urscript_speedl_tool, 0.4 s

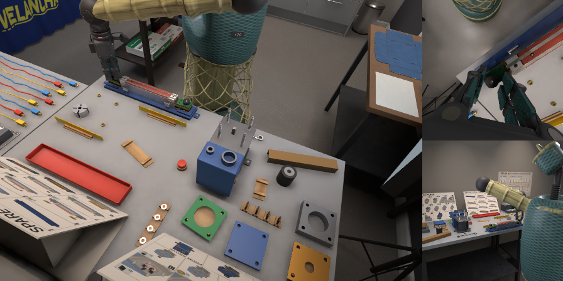R -340 597 794, -1 100 0, 23 1 -97, 35. Base. Camera 668, 6 78 62, 100 -8 0

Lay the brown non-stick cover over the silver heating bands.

speedl(in_tool([-0.002, 0.000, -0.023, 0.00, 0.00, 0.00]), a=5)
rq_move(176)
set_base([0.000, 0.000, 0.000])
